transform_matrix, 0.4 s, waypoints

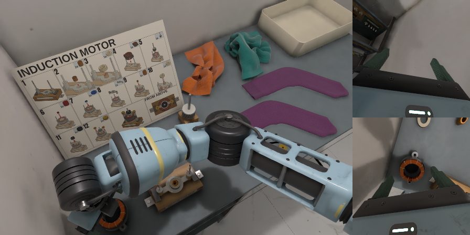R 587 -266 893, 0 1 -100, -24 -97 -1, 98. L 172 197 651, 63 -16 -76, 18 98 -6, 110. Base. Camera 400 -170 1507, 8 -54 -84, -99 -15 0
right matrix: 0.971 -0.241 -0.004 0.587 -0.241 -0.971 0.010 -0.266 -0.006 -0.009 -1.000 0.893; gripper: 0.098
left matrix: -0.758 0.179 0.627 0.172 0.101 0.982 -0.158 0.197 -0.644 -0.057 -0.763 0.651; gripper: 0.110
base: 0.000 0.000 0.000

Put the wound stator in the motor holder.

right matrix: 0.966 -0.259 0.006 0.585 -0.259 -0.966 0.012 -0.265 0.003 -0.013 -1.000 0.847
